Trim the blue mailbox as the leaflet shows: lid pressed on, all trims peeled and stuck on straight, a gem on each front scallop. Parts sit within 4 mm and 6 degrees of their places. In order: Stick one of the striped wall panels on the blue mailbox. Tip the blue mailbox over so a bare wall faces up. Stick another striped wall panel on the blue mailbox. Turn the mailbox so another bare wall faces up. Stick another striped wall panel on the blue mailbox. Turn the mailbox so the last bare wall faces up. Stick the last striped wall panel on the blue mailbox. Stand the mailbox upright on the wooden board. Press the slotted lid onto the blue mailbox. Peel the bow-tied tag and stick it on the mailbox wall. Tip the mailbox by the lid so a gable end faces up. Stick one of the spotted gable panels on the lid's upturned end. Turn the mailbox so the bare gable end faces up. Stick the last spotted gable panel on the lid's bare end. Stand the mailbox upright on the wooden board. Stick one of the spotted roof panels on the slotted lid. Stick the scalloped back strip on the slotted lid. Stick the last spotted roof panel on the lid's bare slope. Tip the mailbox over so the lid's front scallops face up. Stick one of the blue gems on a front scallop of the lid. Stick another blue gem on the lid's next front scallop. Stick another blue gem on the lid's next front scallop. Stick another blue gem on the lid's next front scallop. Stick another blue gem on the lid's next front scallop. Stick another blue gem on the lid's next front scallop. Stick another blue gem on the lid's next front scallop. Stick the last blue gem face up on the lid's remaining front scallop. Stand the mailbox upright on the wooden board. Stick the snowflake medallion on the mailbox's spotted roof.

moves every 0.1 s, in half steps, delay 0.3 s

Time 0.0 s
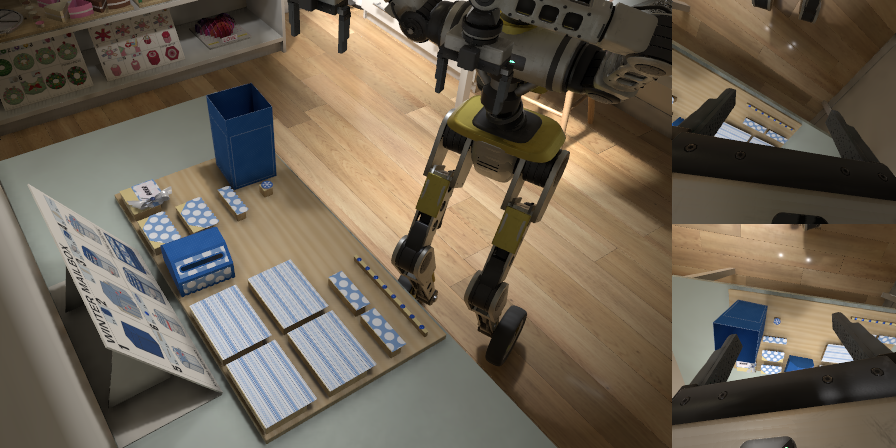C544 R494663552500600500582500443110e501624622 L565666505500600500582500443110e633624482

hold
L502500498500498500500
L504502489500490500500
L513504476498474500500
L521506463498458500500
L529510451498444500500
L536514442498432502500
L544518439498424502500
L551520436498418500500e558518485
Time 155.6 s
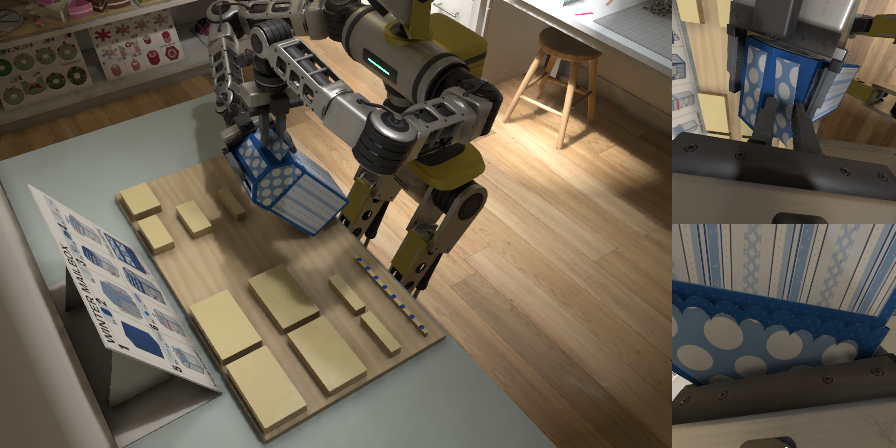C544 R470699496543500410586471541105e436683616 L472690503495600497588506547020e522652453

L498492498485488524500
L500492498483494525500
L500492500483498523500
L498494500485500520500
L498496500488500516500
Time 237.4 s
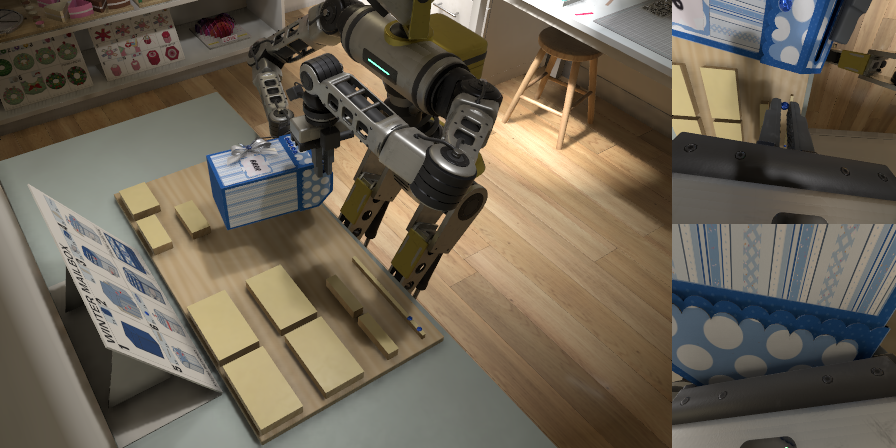C544 R493720510539499408464592484105e457717631 L495699493502600500590499543009e541657440

L486500516
L495502505
hold
hold
hold
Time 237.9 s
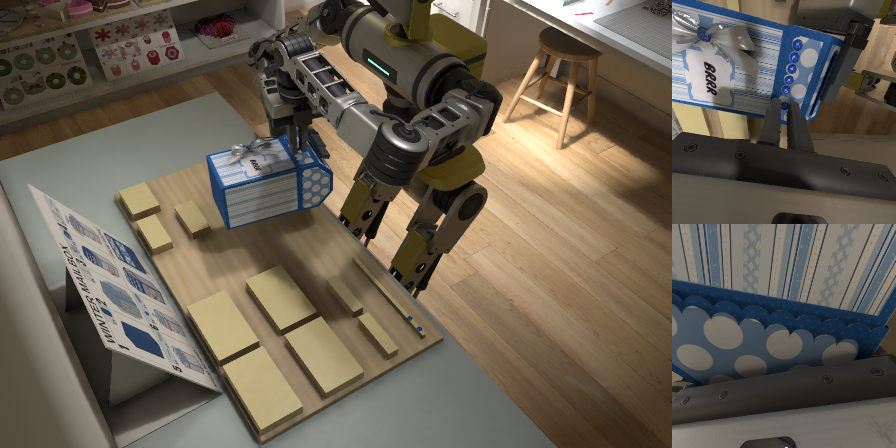C544 R493720510539499408464592484105e457716631 L484698506501600500592500539009e527655449

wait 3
L500506500
L500512500
L502514500
L502514500
L500508500
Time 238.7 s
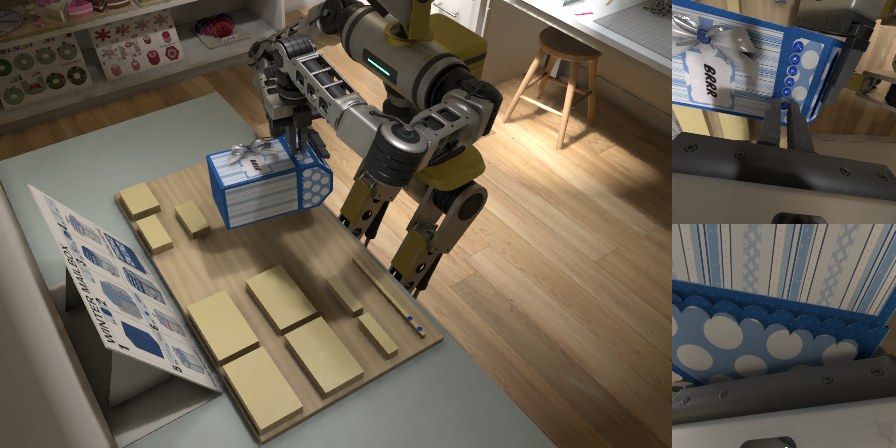C544 R493720510539499408464592484105e457716631 L484699506500600500592500539009e526655449

L498502500500498500510
hold
L500500500500500500500
hold
L500498500
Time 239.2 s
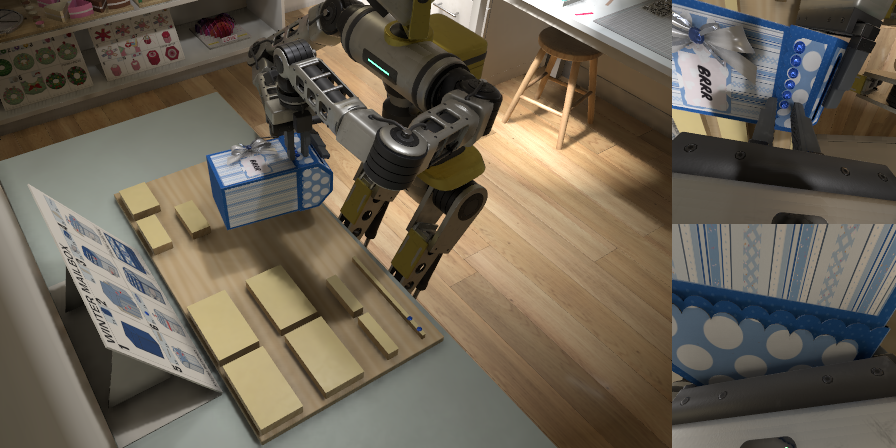C544 R493720510539499408464592484105e457716631 L484701506501600500592500540019e526656448

L500492500
L502488500
L511492504
L517502508
L515508508
L511510504
hold
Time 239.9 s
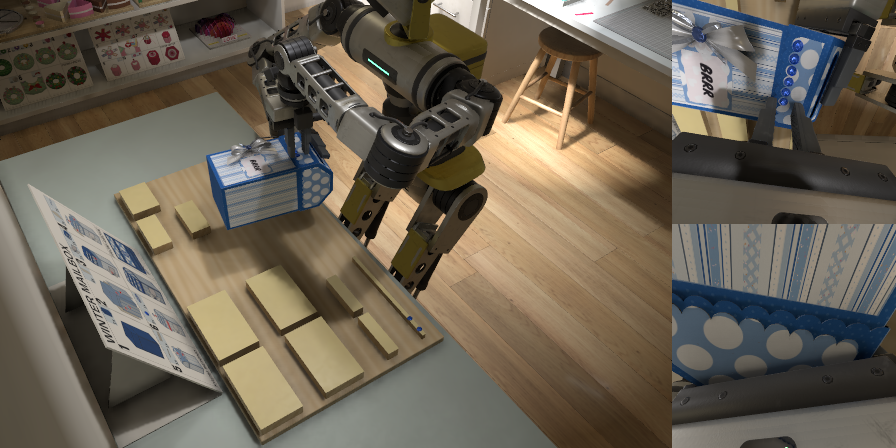C544 R493720510539499408464592484105e457717631 L485699506500600500592500540019e527655448

hold
hold
hold
hold
hold
L502496500
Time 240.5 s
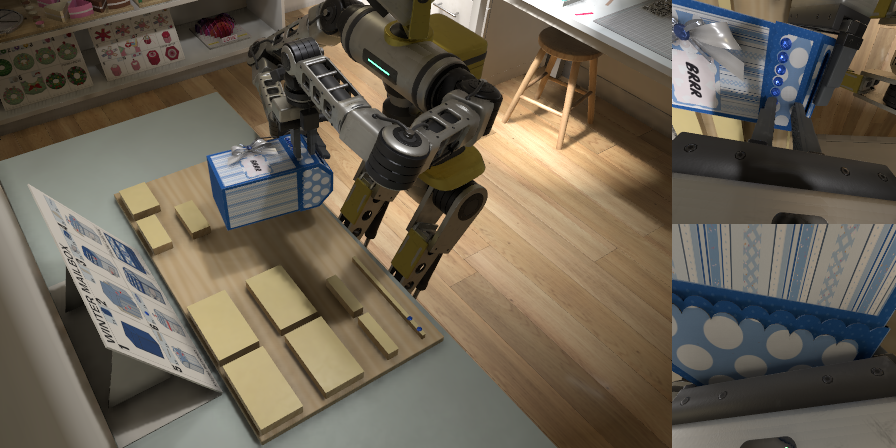C544 R493720510539500408464592484105e457716631 L487701507500600500592500540019e527656448

L505490493
L517486477500498500500
L532488459
L548500438500496500500
L561514422500494500500e596520450
L568530411500494500500e616526451
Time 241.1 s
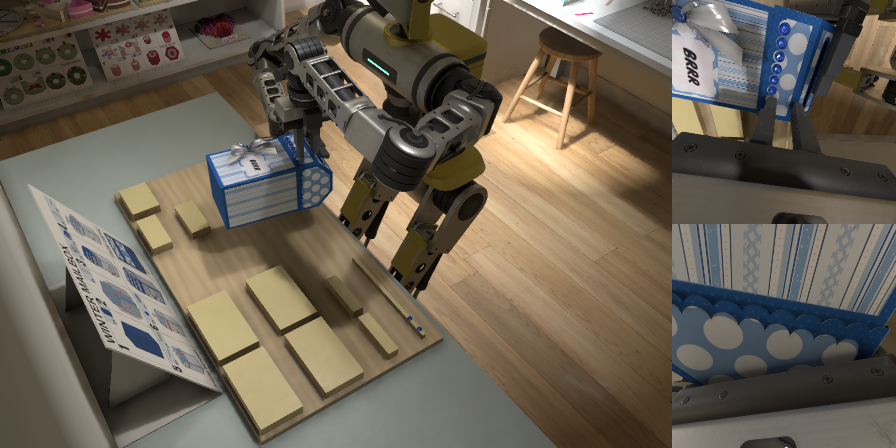C544 R493720510539499408464592484105e457716631 L490699504500600500592500540019e530655447

L571542409500494498500
L570550411500494498500
L568554413500494500500
L568556413500494500500
L568560413500494498500
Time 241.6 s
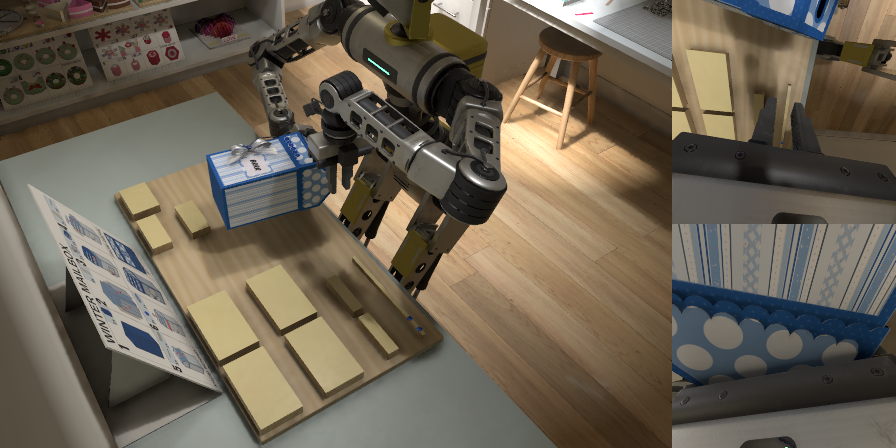C544 R493720510539499408464592484105e458716631 L507705482500600500589500545019e556662435

L564562416500494498500
L563564418498494500500
L563570420498494500500
L561572422500494500500
L555570431500494500500
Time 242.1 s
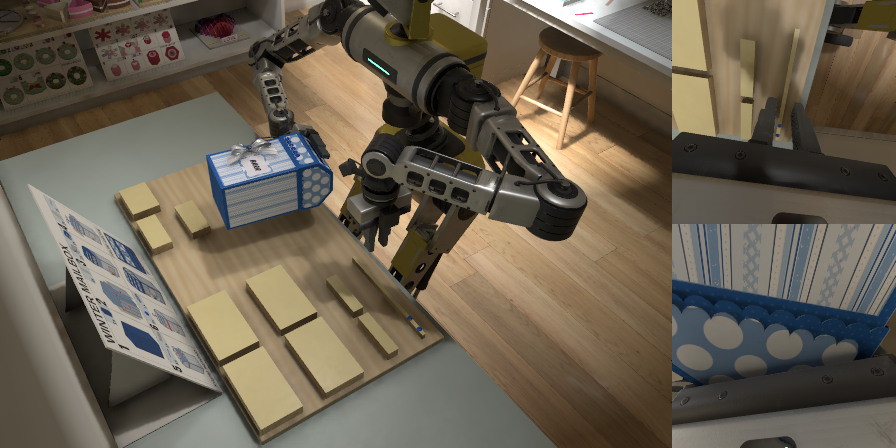C544 R493720510539499408464592484105e458716631 L525722458501600501587499550019e590671436

L546566443
L530550459498498500500
L518532473
L510516486500498500500
hold
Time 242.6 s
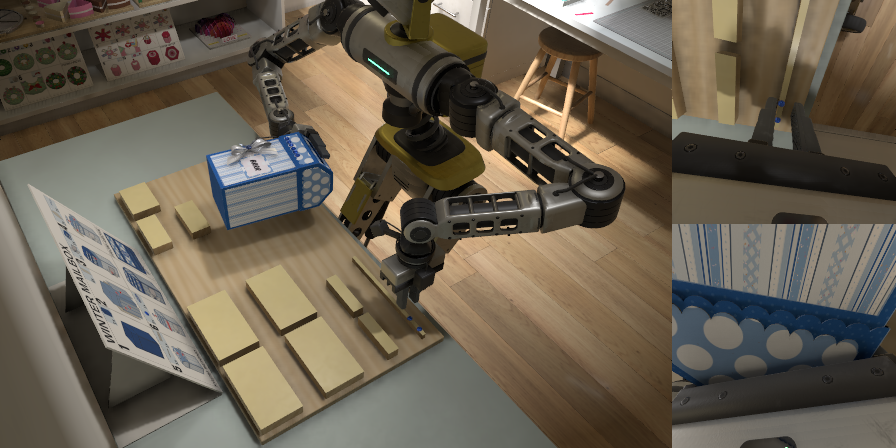C544 R493720510539499408464592484105e458716631 L539740440500600501584499554019e609672444

hold
hold
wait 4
L498510500
L498518500
L498522500
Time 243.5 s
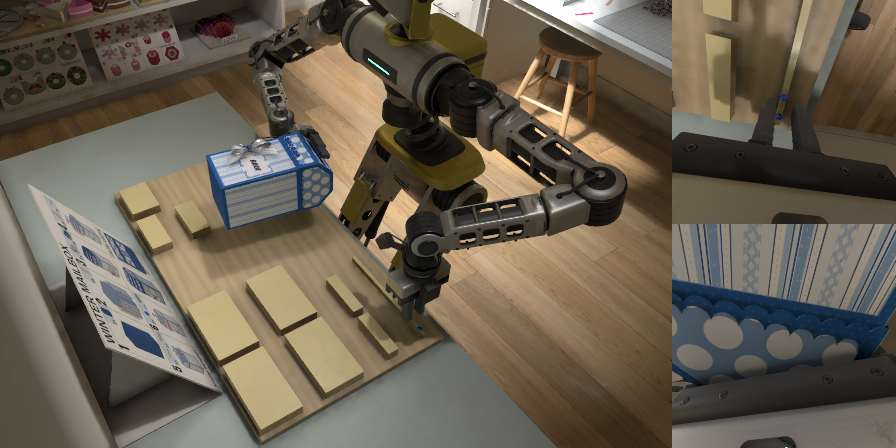C544 R493720510539499408464592484105e458716631 L541743437500600500584500554019e611672445

L500520500
L500512500
L500504500500500500488
hold
hold
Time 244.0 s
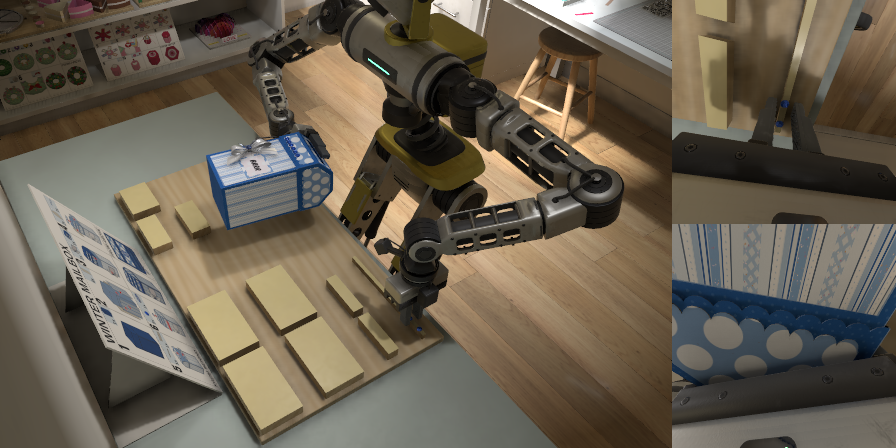C544 R493720510539499408464592484105e458716631 L541747438500600500584500554019e610672444

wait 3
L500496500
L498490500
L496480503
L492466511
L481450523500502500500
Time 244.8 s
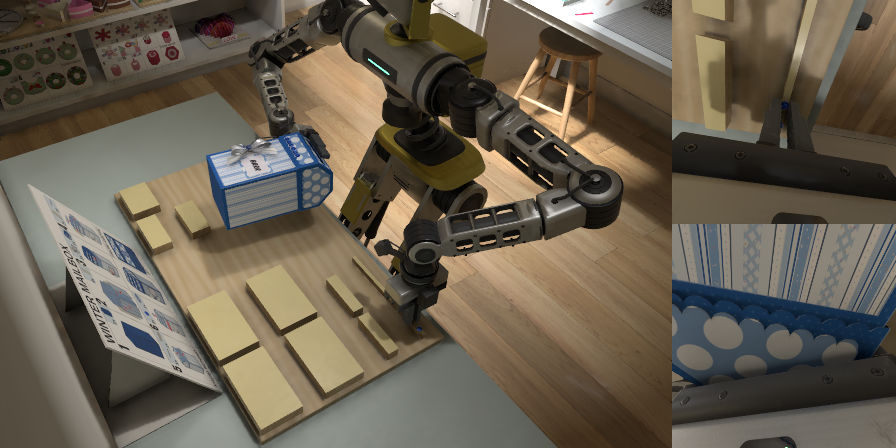C544 R493720510539499408464592484105e458716631 L541747438500600501584499554009e609672444

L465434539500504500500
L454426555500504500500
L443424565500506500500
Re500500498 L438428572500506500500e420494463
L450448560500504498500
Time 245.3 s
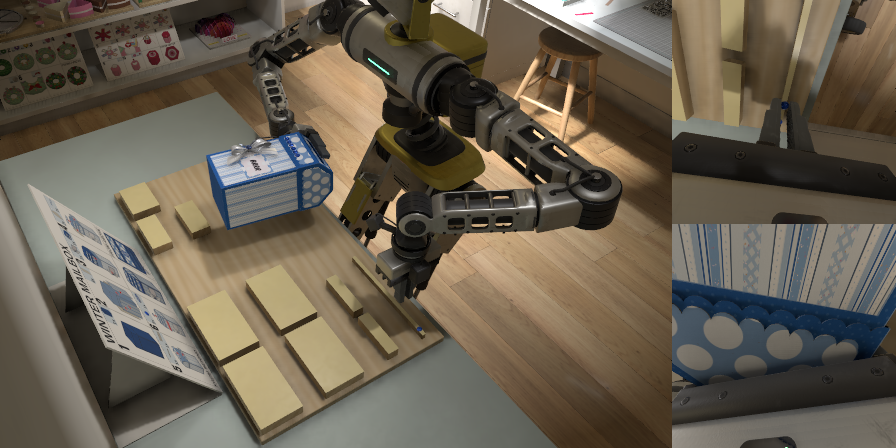C544 R493720510539499408464592484105e458716631 L535734444500600500585500553005e608672443

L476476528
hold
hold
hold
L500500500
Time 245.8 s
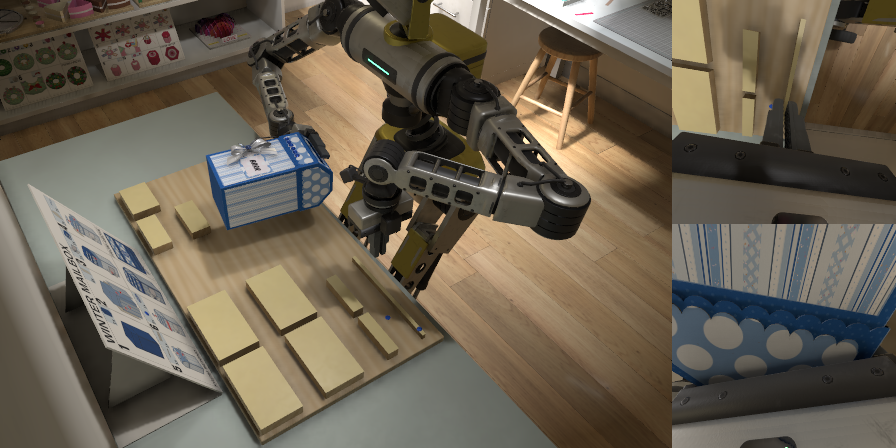C544 R493720510539499408464592484105e457716631 L524721457501600500587499550004e592671436

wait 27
L509506491500500500515
L519516477500498500500
L534530459
L546540445500498500500
L555550433500496500500
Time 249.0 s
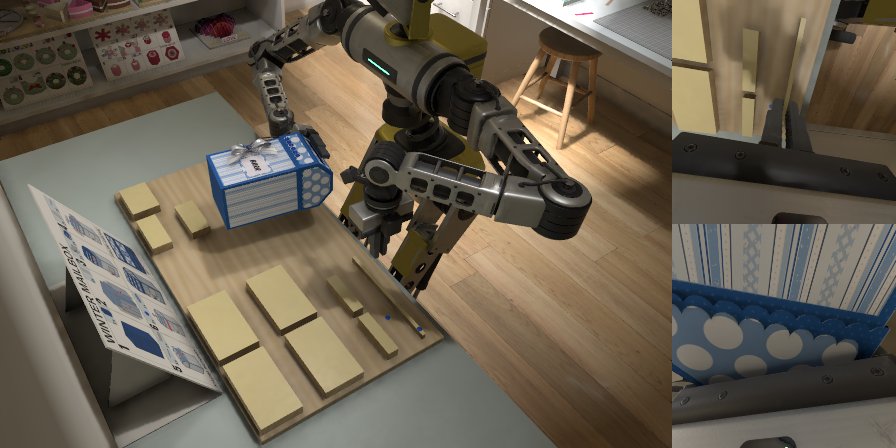C544 R493720510539499408464592484105e457716631 L524722456501600500587499550019e593671436

L558558429500494500500
L557558433
L548554442498498502500
L534542459498498502500
L521528475500498500500
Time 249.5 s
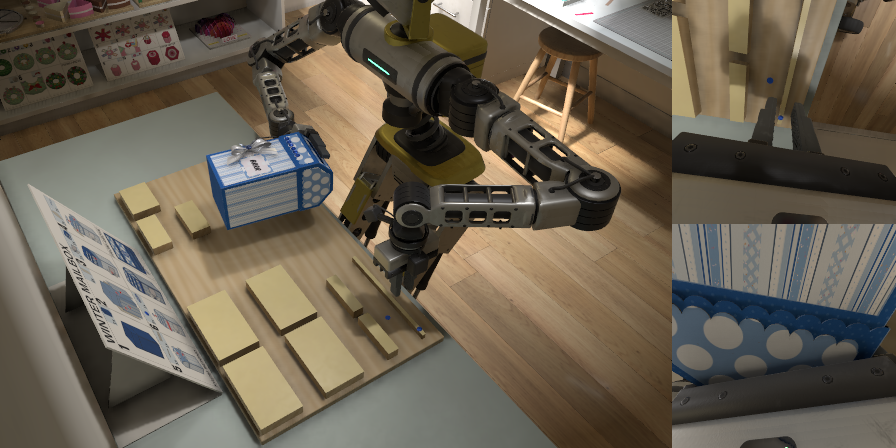C544 R493720510539499408464592484105e457716631 L537733441501600500585499553019e608672443

L508514489
hold
hold
hold
L500500498
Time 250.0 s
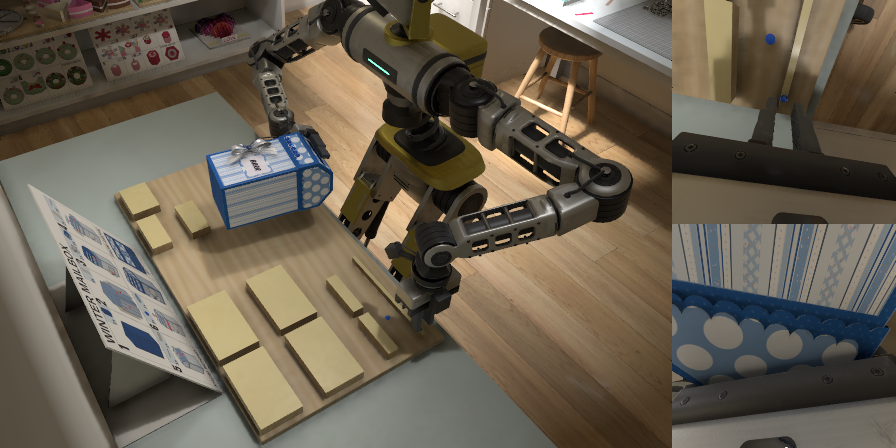C544 R493720510539499408464592484105e457716631 L545743431500600500584500554019e613671447

hold
L500500500
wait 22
L500508500
L498516500
L498522500
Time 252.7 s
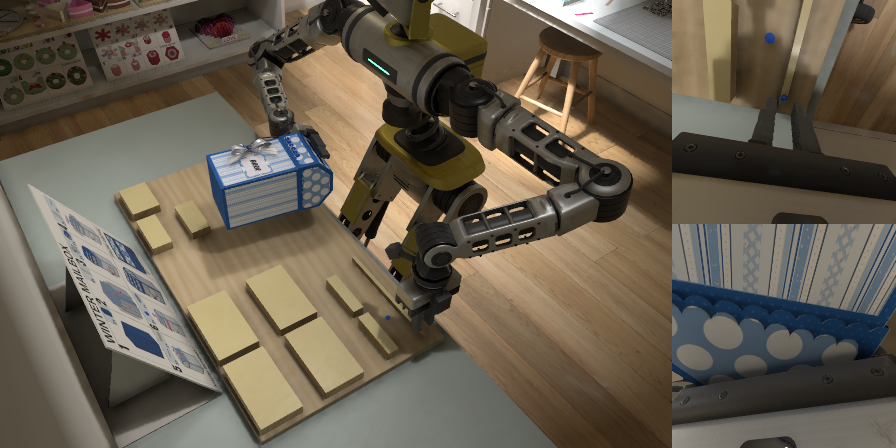C544 R493720510539499408464592484105e457716631 L545743431500600500584500554019e613671447

L498520500
L498512500
L500504500500500500488
hold
L500500500
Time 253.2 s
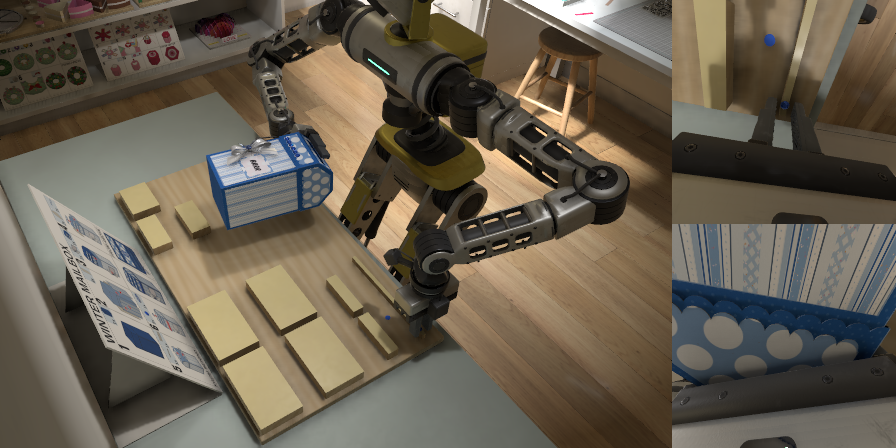C544 R493720510539499408464592484105e457716631 L545748431500600500584500554019e612672446

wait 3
L500496500
L498488500
L497478505
L488462516
L478446528500502500500
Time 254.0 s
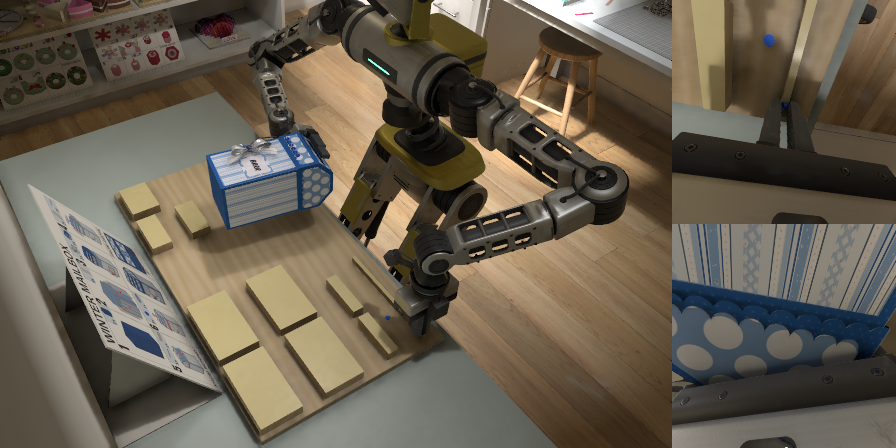C544 R493720510539499408464592484105e457716631 L545748431500600500584500554009e612672446

L460432546500504500500
L448424562500504500500
L438422574500506500500
L433428581500506498500
Re500500500 L429434583500506498500e403492458
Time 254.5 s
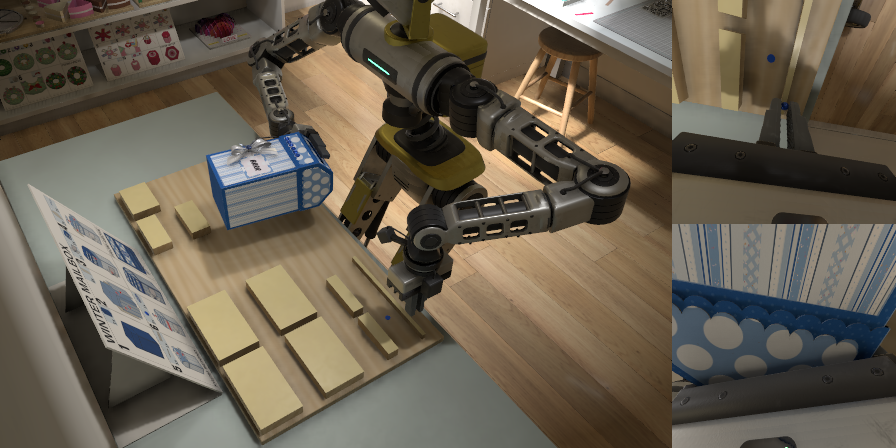C544 R493720510539499408464592484105e457716631 L540736437500600500585500553009e611671445

L426436586500506500500e391482461
L426438588500506500500e380478469
L426444590502506500500e368472483
L424448590502506500500
L423450592500506500500
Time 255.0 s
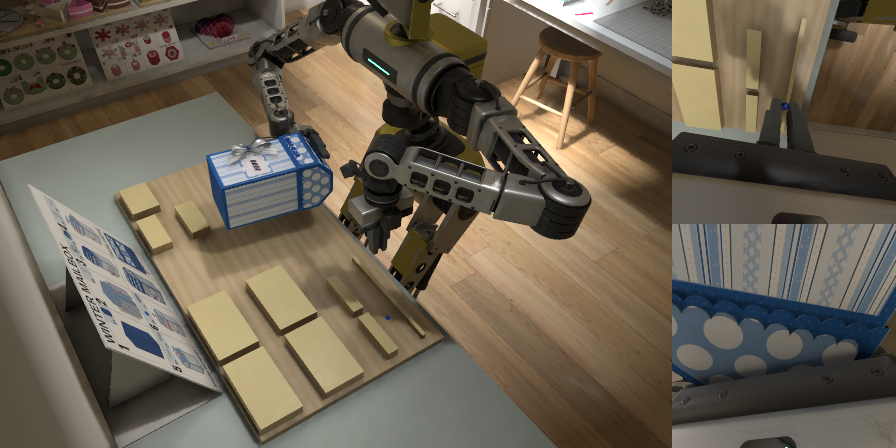C544 R493720510539499408464592484105e458716631 L521716459500600499587500548009e589670435

L421456595500506500500
L421462595502506502500
L426474588502506502500
L435482578500506502500e406472548
L452492558500504500500
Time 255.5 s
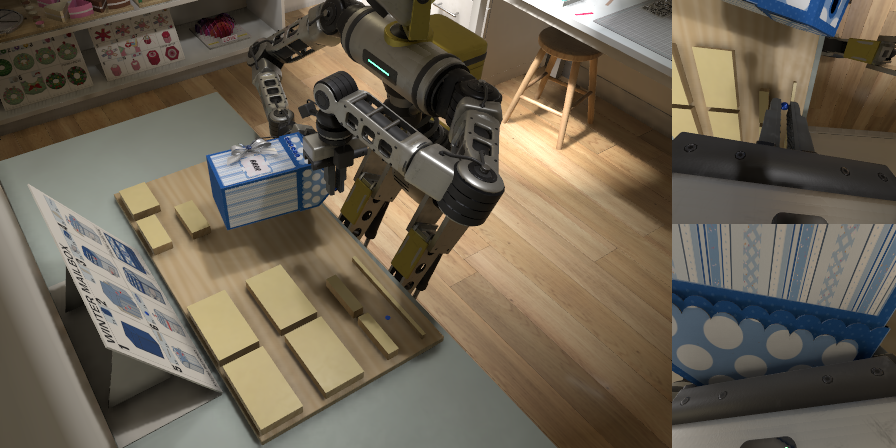C544 R493720510539499408464592484105e457717631 L501702484501600499590500544009e552661436

L469498537
L484500516
L495500505500502502500
hold
hold
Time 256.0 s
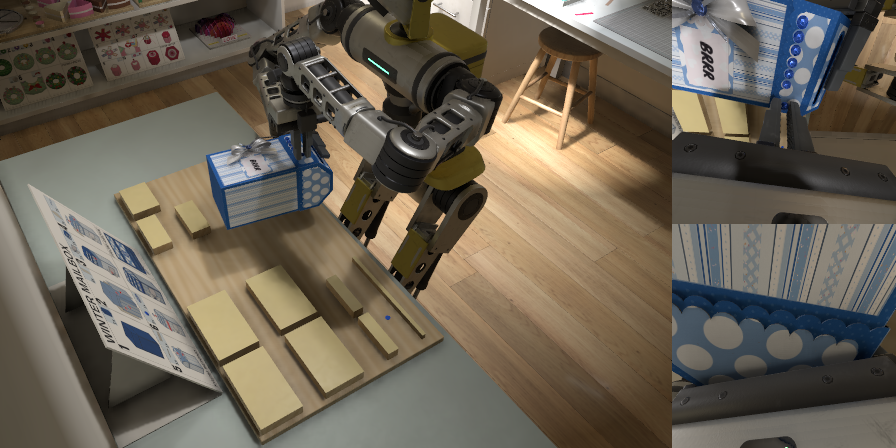C544 R493720510539499408464592484105e458716631 L486698502501600499592499540009e529656447

hold
hold
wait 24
L500506500
L500512500
L500516500
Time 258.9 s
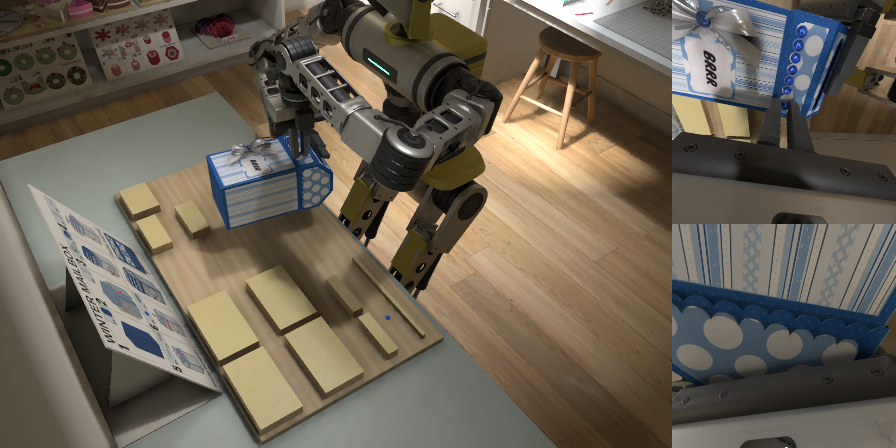C544 R493720510539499408464592484105e458716631 L485698503500600499592500539009e529656447

L500514500
L500510500
L500504502502500500510
hold
hold
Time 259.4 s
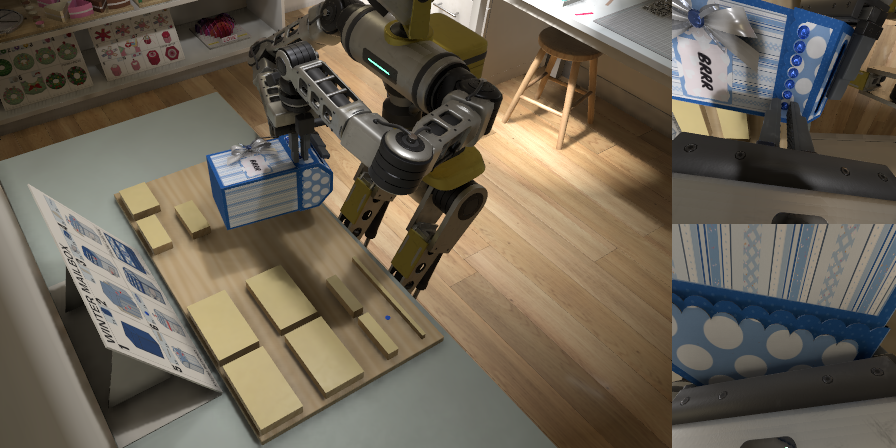C544 R493720510539499408464592484105e458716631 L485701503500600499592500539009e528657447

hold
L500498500
L500492500
L502488500
L510492503
L517500508
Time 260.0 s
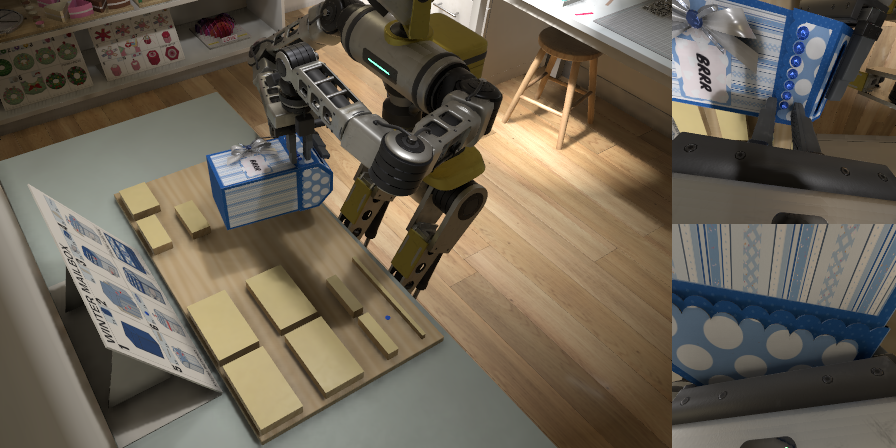C544 R493720510539499408464592484105e458716631 L485701503500600500592500539019e529658447

L515508508
L509510505
hold
L502504500
hold
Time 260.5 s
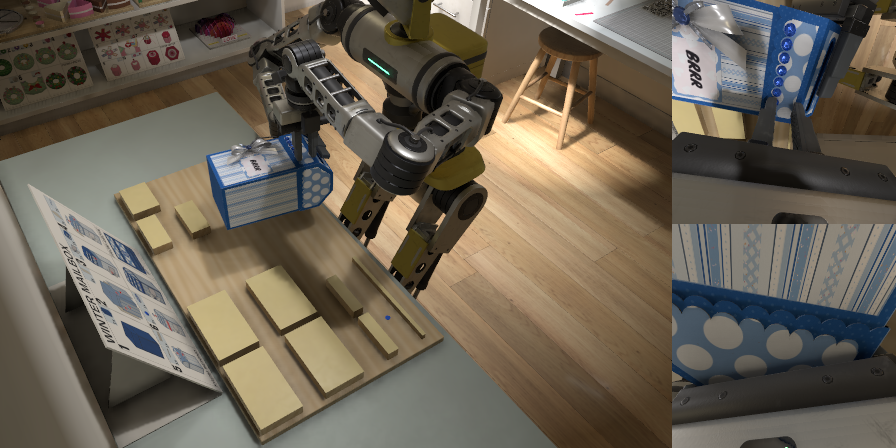C544 R493720510539499408464592484105e458716631 L488700504500600500592500539019e529657446

hold
hold
L502502500500500498500
hold
hold
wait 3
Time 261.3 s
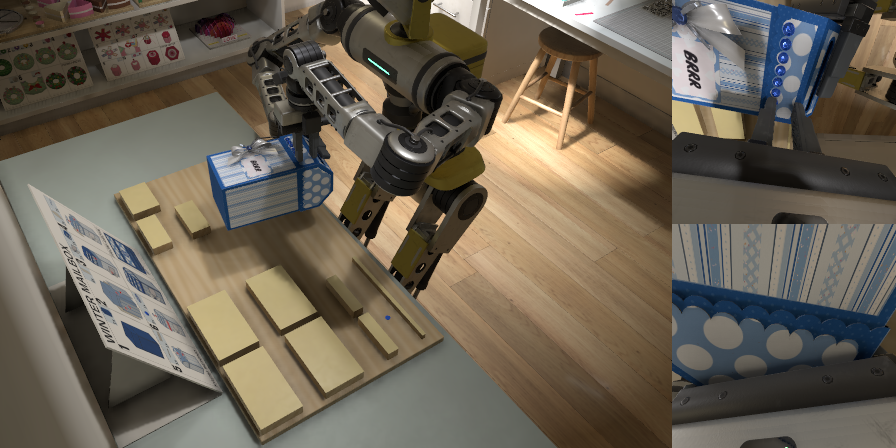C544 R493720510539500408464592485105e457716631 L488701504500600500592500539020e529657446

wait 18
L502496500500498500500
L503490495502494500500
L512484484506480501500
L520484469510464503497
L531492453517444504500
L540504440523426503500
L546516431526416500500
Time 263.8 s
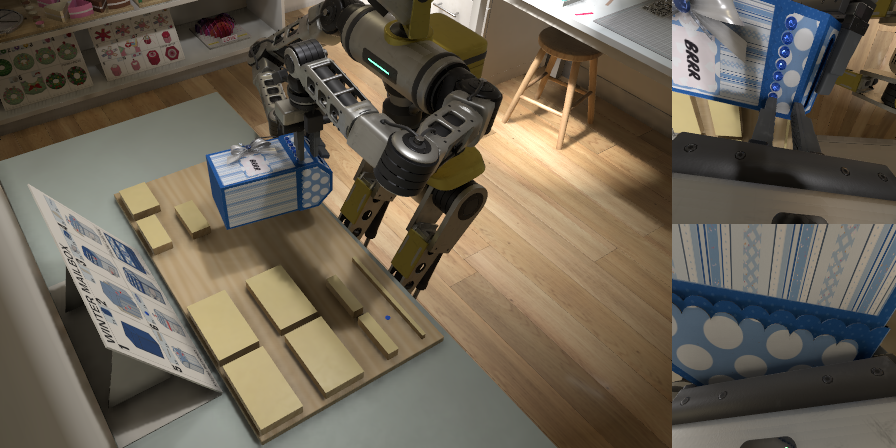C544 R493720510539499408464592484105e458716631 L490699503500600502589499546019e532657445

L546526431530414498500e641534467
L546532431531414493500e641530483
L546536431535414489500
L545540433536416485500
L545544433538418482500
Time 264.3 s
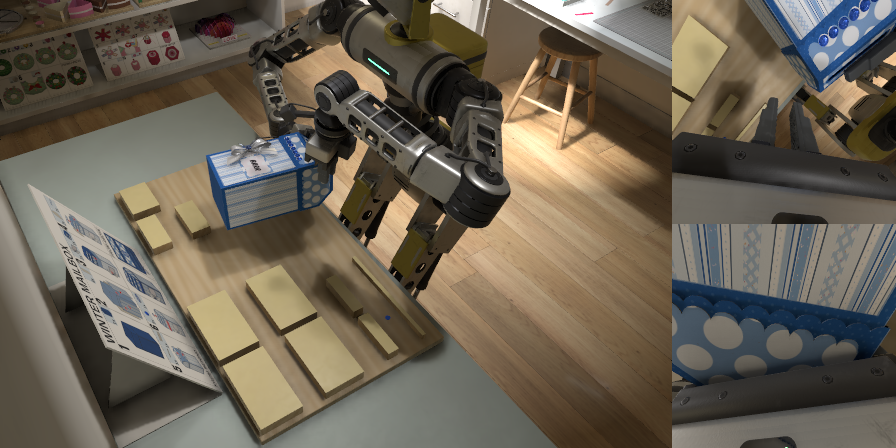C544 R493720510539499408464592484105e458716631 L500701487491597521541485590016e561664433

L543546435539420478500
L543550435541422474500
L541554437544424469500
L540556440546426467500
L538558444545430465500
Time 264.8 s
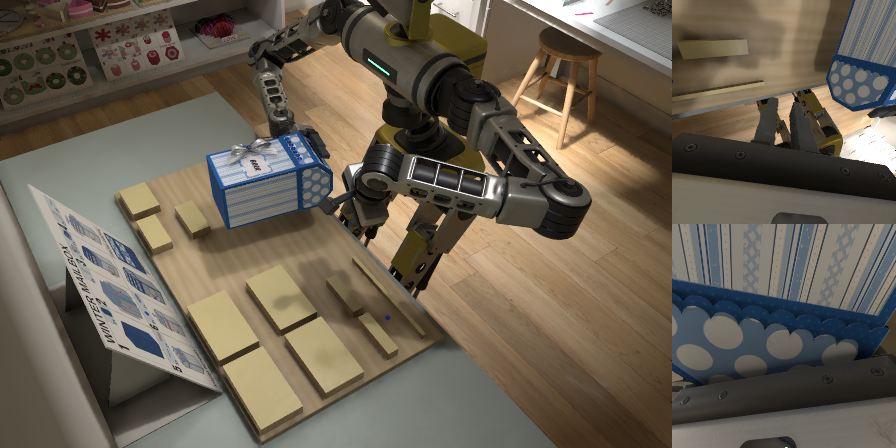C544 R493720510539499408464592484105e457716631 L512712468480588542464453581016e594671437

L535562446547432461500
L531566451550434458500
L530570455550438456500
L525570462548446457500
L518562471543456461500
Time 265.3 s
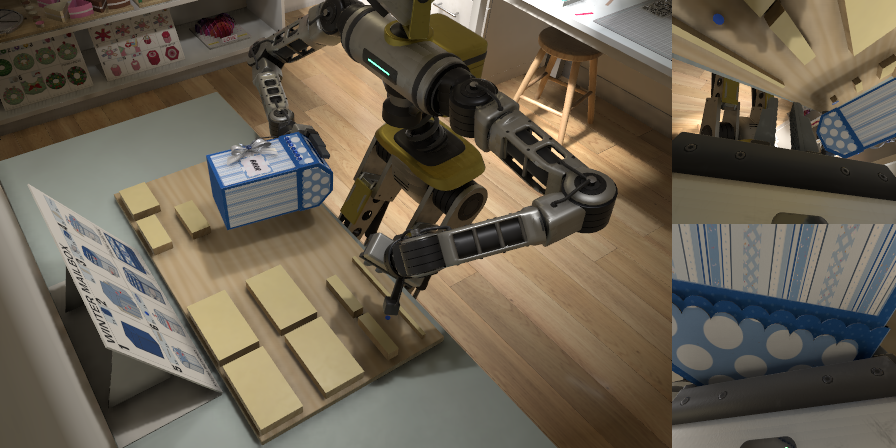C544 R493720510539499408464592484105e457716631 L523727452470574561413454514016e606673442

L513548480532468471500
L508532489521480481500
L503514495511490490500
L500504498
hold
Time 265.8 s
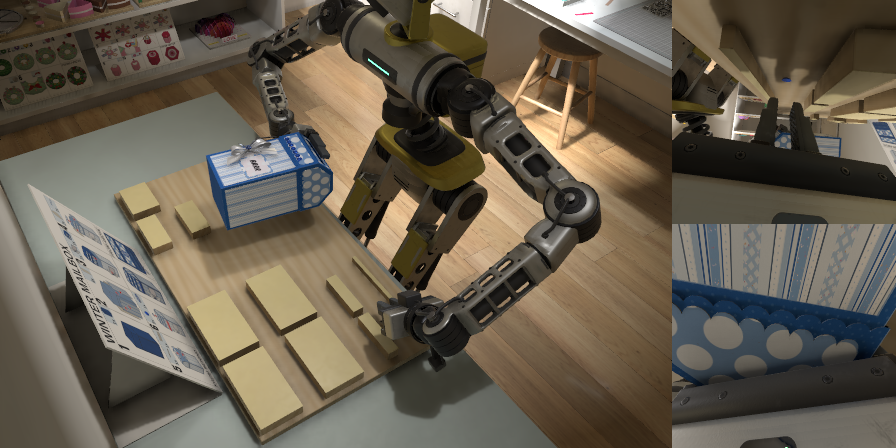C544 R493720510539499408464592484105e457716631 L529744443463557573409494459016e600677439

hold
hold
hold
hold
hold
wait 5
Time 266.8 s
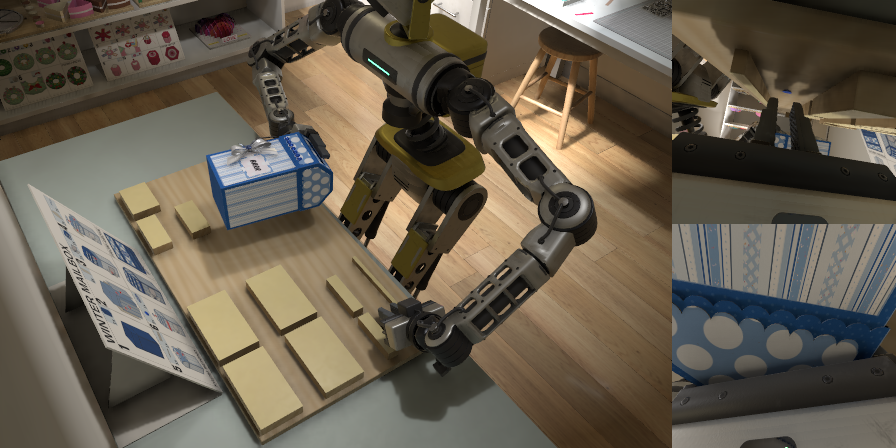C544 R493720510539499408464592484105e457717631 L529746442462555574411500454016e599678439

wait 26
L500504500
L500508500
L500512500
L500512500
L500510500
L500506500
hold
hold
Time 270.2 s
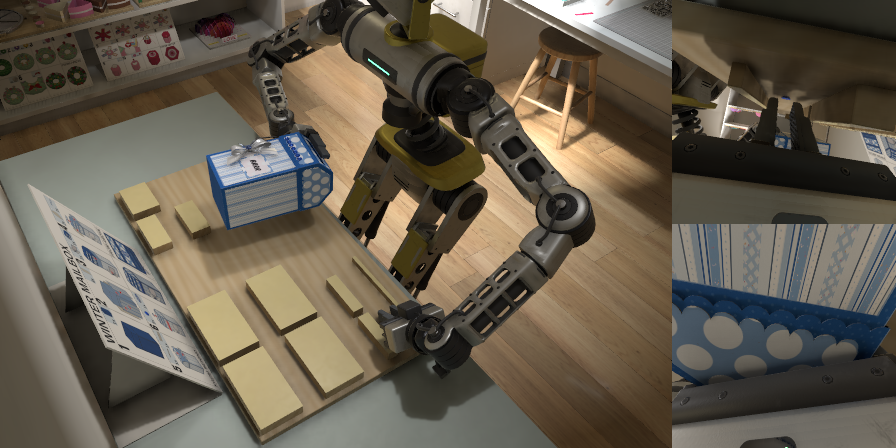C544 R493720510539499408464592484105e457717631 L529748442462555574411500455016e598679439

hold
hold
hold
L500502500500500498492
hold
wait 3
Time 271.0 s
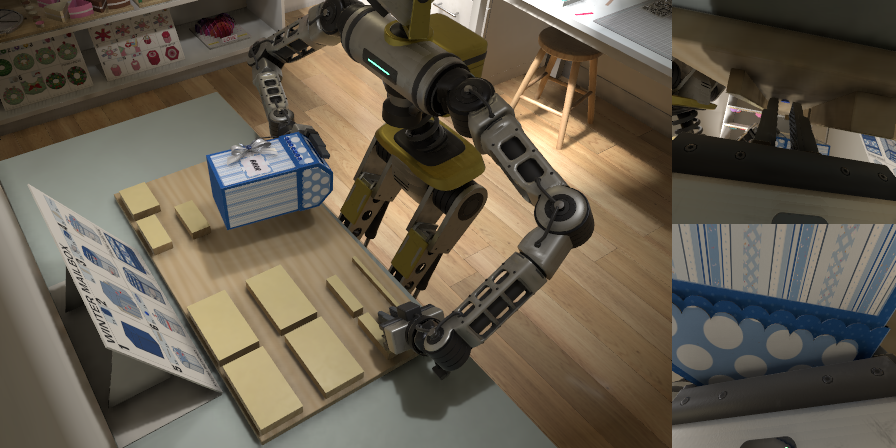C544 R493720510539499408464592484105e457717631 L529749442462556574411500454008e598679439

L500502500500500500497
L500500500500500500506
hold
L500498500
L500492500
L500486500
L500480500
L500476500
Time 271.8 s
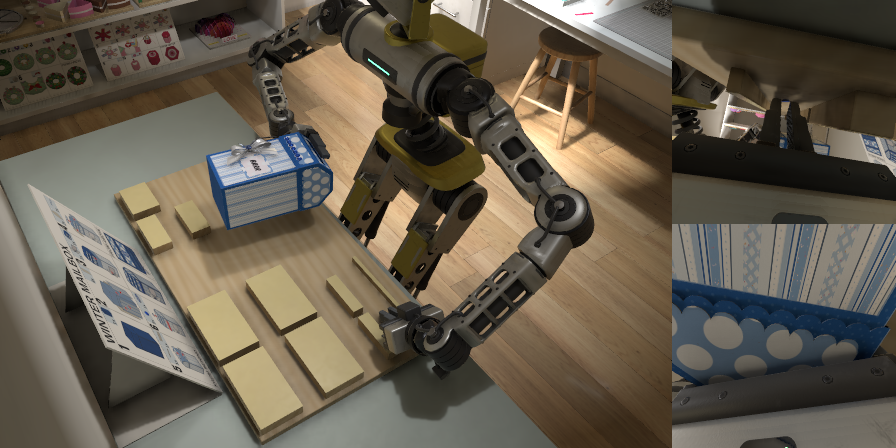C544 R493720510539499408464592484105e457717631 L529749442462556574411500454009e598679439

L500478500
L500484500
L500490500
hold
L500500500
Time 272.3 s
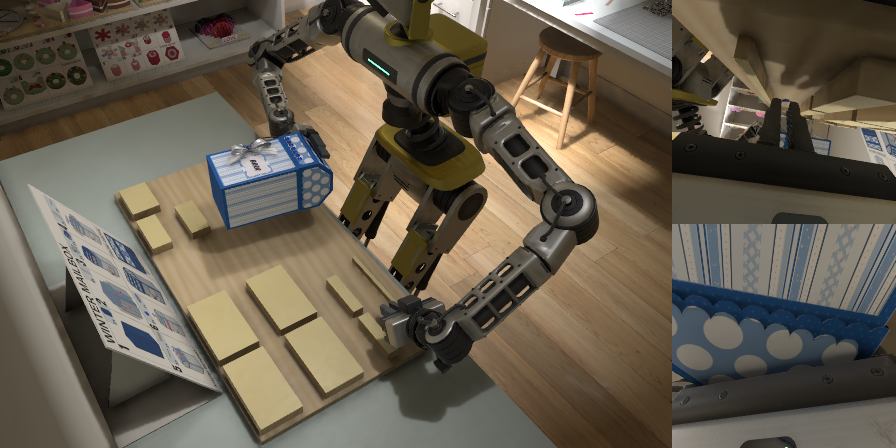C544 R493720510539499408464592484105e457717631 L529744442462556574411500454009e600678439

hold
hold
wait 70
L504492499497504508500
L508486497493512519500
L513480494487522534500
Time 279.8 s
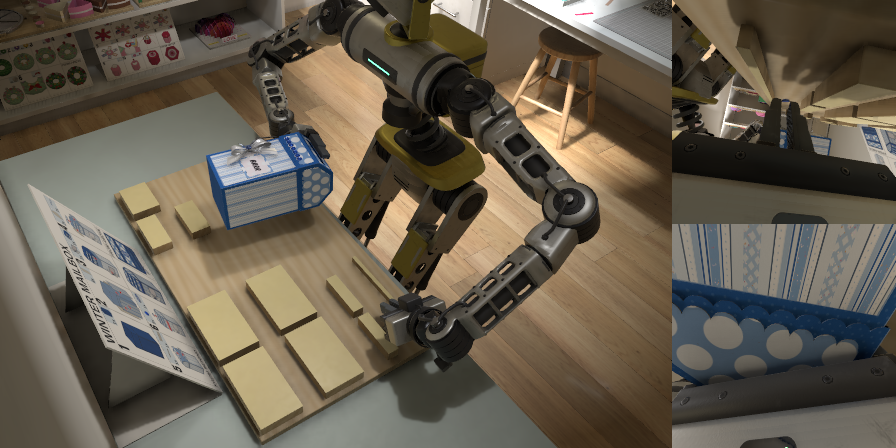C544 R493720510539499408464592484105e457717631 L529743442462556574411500454009e600677440

L515476494483530547500
L517478493476536560500
L519482495472542569500
L519486493468544573500
L519490491467544576500
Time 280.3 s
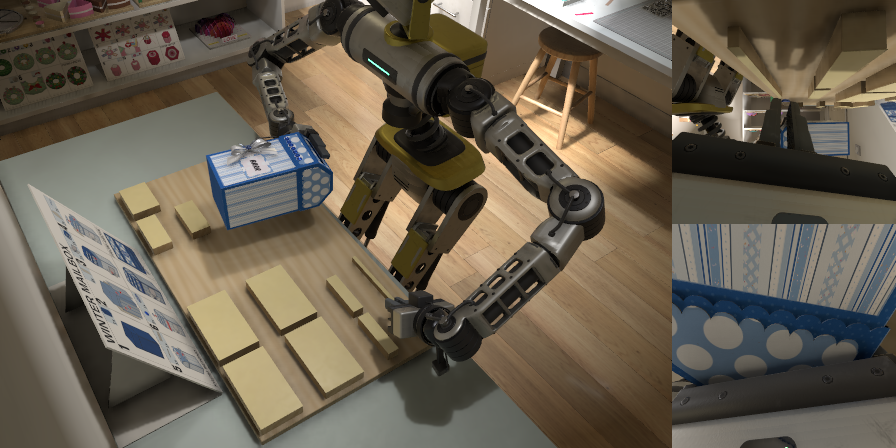C544 R493720510539499408464592484105e457717631 L531739441460553575408475469009e603676441

L517494491465542576500
L515498494465542576500
L515500492465542576500
L515504490465540576500
L513506490463538576500
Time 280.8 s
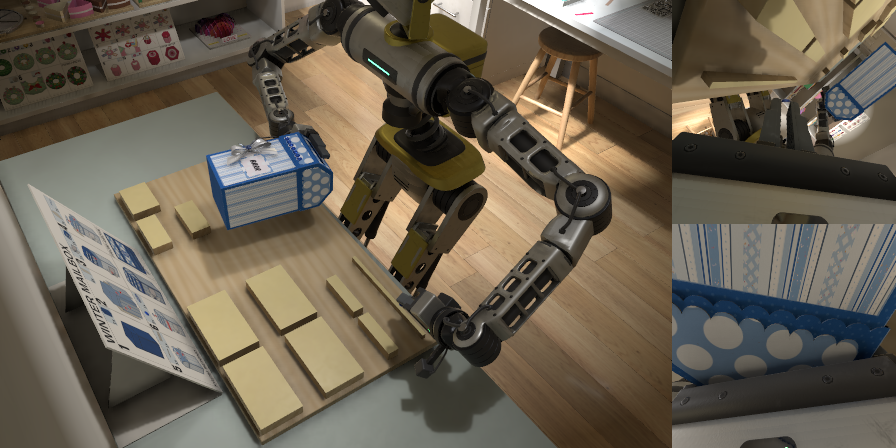C544 R493720510539499408464592484105e457717631 L536735439456547577443420517009e606675442

L513510490463538576500
L510512488461536577500
L508514489461534577500
L509516491461534577500e486506490
L508520489461532577500
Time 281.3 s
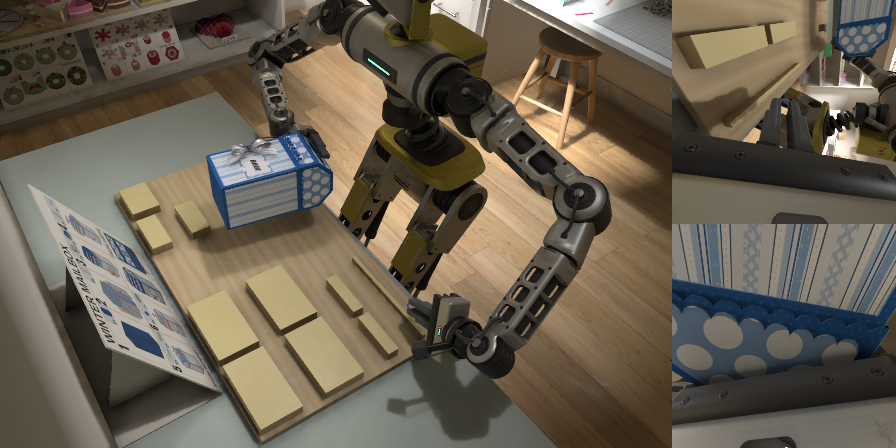C544 R493720510539499408464592484105e457716631 L540736437454542578511415552009e605676442

L508520489464528570500
L511524492470524559500
L507520493478516544500
L505516493486510528500
L503510495494504513500
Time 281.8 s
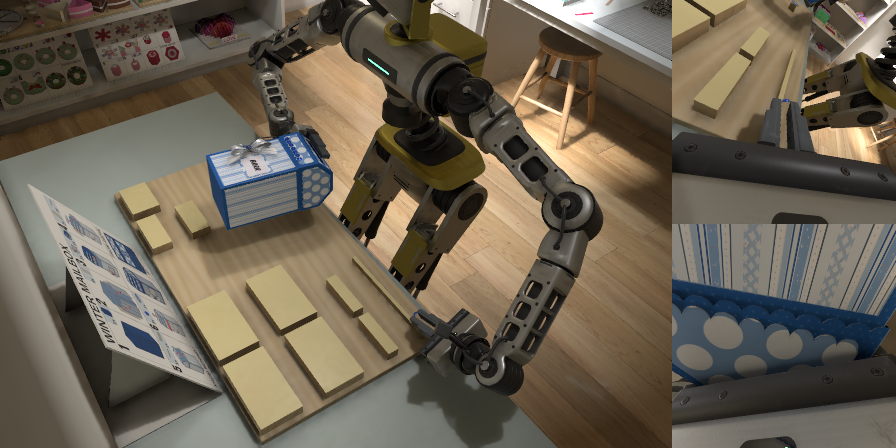C544 R493720510539499408464592484105e458716631 L543741434450536579576475560009e601679440

hold
hold
hold
hold
hold
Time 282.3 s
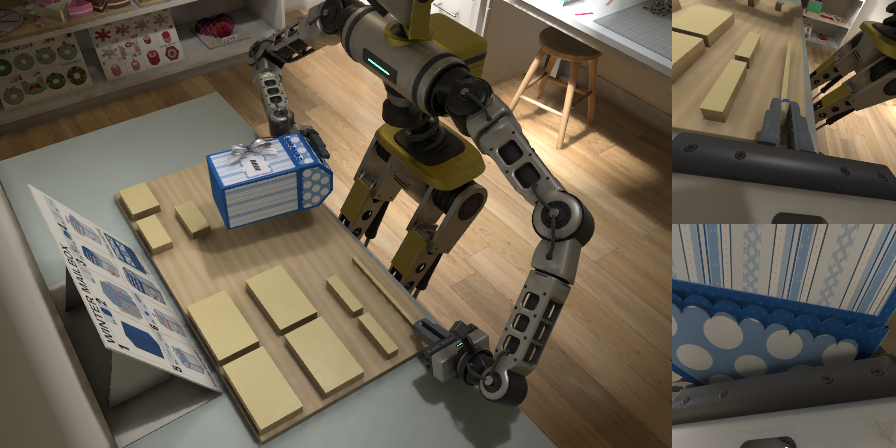C544 R493720510539499408464592484105e458716631 L544745432448533579584500555009e598682439

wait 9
L500502500
L500506502
L500510502
L500510500
L500510500
L500512500
L500510500
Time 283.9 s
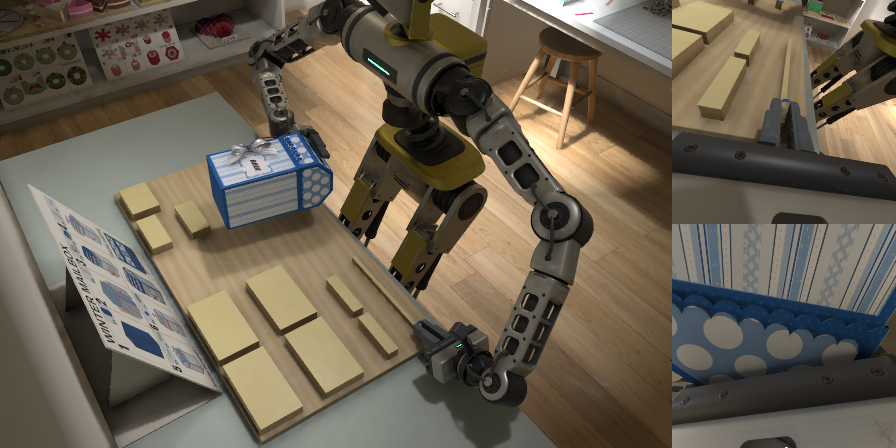C544 R493720510539499408464592484105e458716631 L544746432448533579584500555009e598683439

L500506500
L500504500
hold
hold
hold
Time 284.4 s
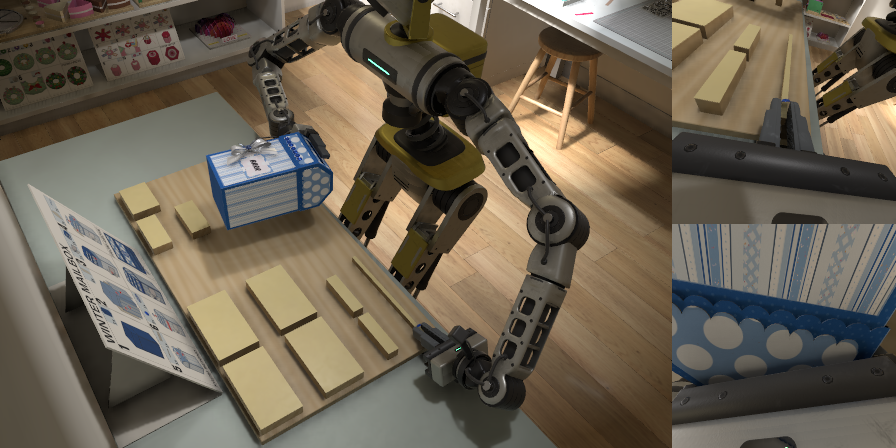C544 R493720510539499408464592484105e457716631 L544748432448533579584500555009e597684439

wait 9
L500500500500500500510
L500500500500500500504
hold
hold
hold
hold
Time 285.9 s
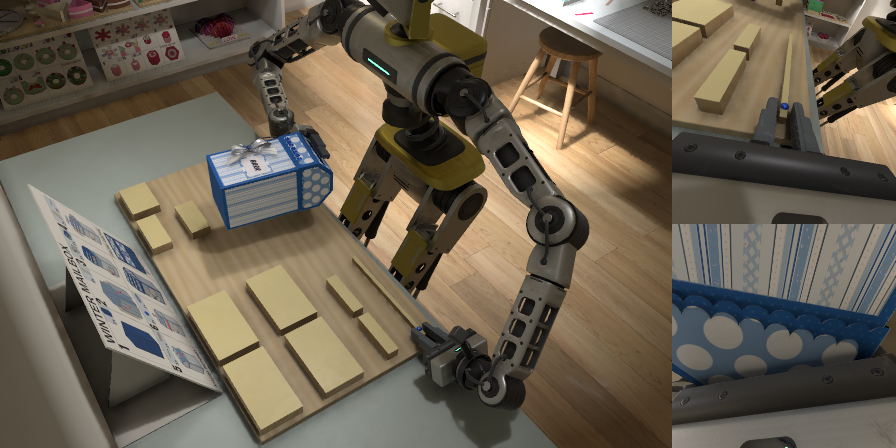C544 R493720510539499408464592484105e458716631 L544748432448533579584500555013e596684439

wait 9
L500500500500500500506
hold
hold
L500498500495500497500
L500496500487500492500
L500490500473500482500
